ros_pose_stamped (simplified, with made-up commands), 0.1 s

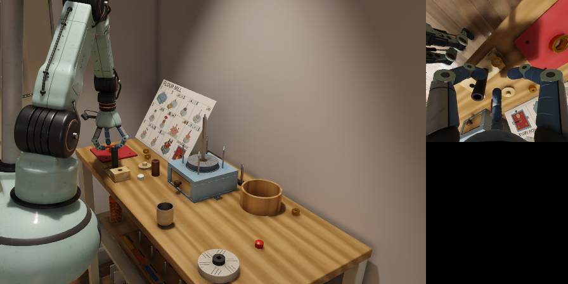R 250 352 88, 0 0 -100, 95 30 0, 40, tips 0 -28 133, 24 14 133, -24 14 133. Base. Camera -203 -941 641, 54 76 -36, 82 -57 5
pose: {position: {x: 0.2497, y: 0.3520, z: 0.0878}, orientation: {x: -0.592, y: -0.806, z: -0.001, w: 0.001}}
gripper: {position: 0.0400}
thumb: {thumb_x: 0.0000, thumb_y: -0.0281, thumb_z: 0.1330}
index: {index_x: 0.0244, index_y: 0.0139, index_z: 0.1328}
middle: {middle_x: -0.0241, middle_y: 0.0139, middle_z: 0.1329}
base: {forward: 0.0000, left: 0.0000, turn_left: 0.000}

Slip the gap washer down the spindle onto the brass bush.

pose: {position: {x: 0.2495, y: 0.3519, z: 0.0686}, orientation: {x: -0.595, y: -0.803, z: -0.001, w: 0.001}}
gripper: {position: 0.0402}
thumb: {thumb_x: 0.0000, thumb_y: -0.0286, thumb_z: 0.1330}
index: {index_x: 0.0239, index_y: 0.0139, index_z: 0.1324}
middle: {middle_x: -0.0236, middle_y: 0.0137, middle_z: 0.1326}
base: {forward: -0.0001, left: 0.0001, turn_left: 0.000}
